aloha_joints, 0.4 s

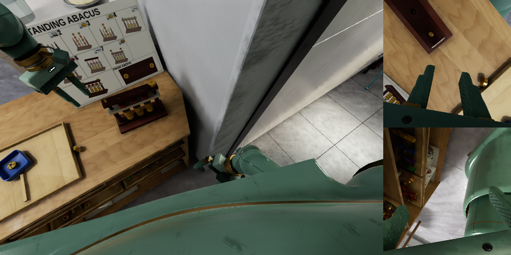R joints -15 29 -27 115 60 -69 85, 238 -107 676, 9 56 -82, -63 -61 -48, 110. L joints 110 42 -118 86 139 -84 111, 515 235 930, -15 -19 -97, -77 63 0, 35. Torso joints 308. Camera 139 -15 1323, 44 -11 -89, -25 -97 0
[1.915, 0.729, -2.057, 1.509, 2.425, -1.463, 1.936, 0.32, -0.256, 0.502, -0.475, 2.015, 1.051, -1.212, 1.482, 1.00, 0.308]

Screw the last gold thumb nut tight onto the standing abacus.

[1.715, 0.655, -1.968, 1.235, 2.576, -1.848, 1.258, 0.32, -0.257, 0.502, -0.475, 2.015, 1.051, -1.212, 1.482, 1.00, 0.308]
